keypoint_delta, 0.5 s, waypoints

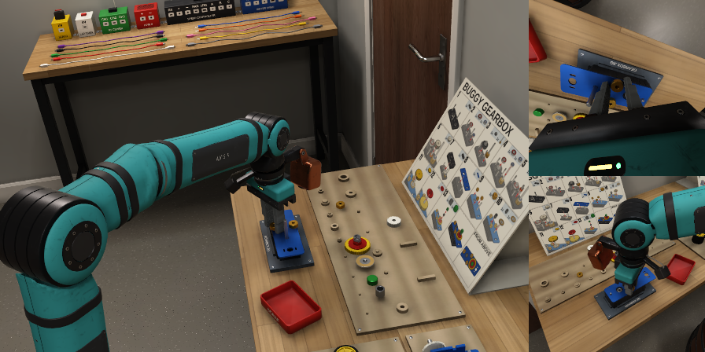R -65 862 1186, 0 100 0, -62 0 79, 26. Camera 928, -5 53 85, 99 10 0

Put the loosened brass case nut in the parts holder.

R499501500477499517524499484
